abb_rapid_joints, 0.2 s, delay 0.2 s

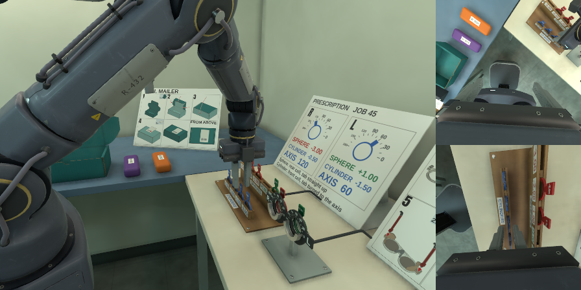R joints 18 42 20 88 -40 58 -36, 524 -257 75, 0 0 -100, 84 -54 0, 20. L joints -47 27 -2 82 -13 86 47, 377 -27 327, 0 0 -100, 0 -100 0, 110. Torso joints 522. Base. Camera 25 -614 383, 71 63 -31, 66 -75 -1
T_ROB_R: MoveAbsJ [17.6,42.0,19.6,88.0,-39.9,57.8,-36.2], vmax, fine, tool0;
T_ROB_R: g_MoveTo 20.0;
T_ROB_L: MoveAbsJ [-46.9,26.6,-2.5,82.3,-13.1,85.6,47.2], vmax, fine, tool0;
T_ROB_L: g_MoveTo 110.0;
Set_torso [522.4];
Set_base [0.0,0.0,0.0];

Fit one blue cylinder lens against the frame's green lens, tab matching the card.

T_ROB_R: MoveAbsJ [17.7,42.5,19.4,88.2,-40.1,57.1,-36.1], vmax, fine, tool0;
T_ROB_R: g_MoveTo 0.0;
Set_base [-0.1,0.0,0.0];
